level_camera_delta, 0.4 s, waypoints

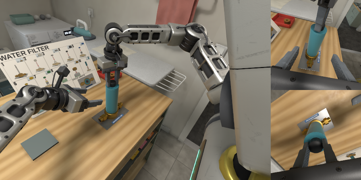R -54 373 499, 0 100 0, -79 0 -61, 31. L -123 382 407, 53 50 69, 80 0 -61, 80. Base. Camera 584, 8 63 78, 99 -13 0

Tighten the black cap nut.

R500500500500611500469 L500500500500500500500 B500500500
